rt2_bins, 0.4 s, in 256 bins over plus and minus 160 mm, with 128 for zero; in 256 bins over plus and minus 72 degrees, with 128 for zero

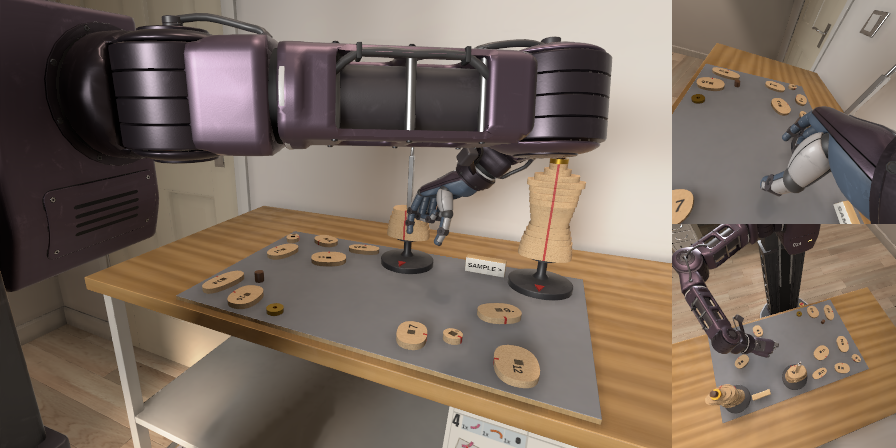R 456 -301 130, -26 18 -95, 55 83 0, 35, tips 13 7 105, 13 72 105, 5 37 63, -8 33 55, -18 33 50. Base. Camera -207 -421 360, 87 37 -31, 39 -92 -1

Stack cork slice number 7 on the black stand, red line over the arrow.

0 79 121 104 130 131 175 143 128 128 128 128 128 128 128 128 128 128 128 128 128 128 128 128 128 128
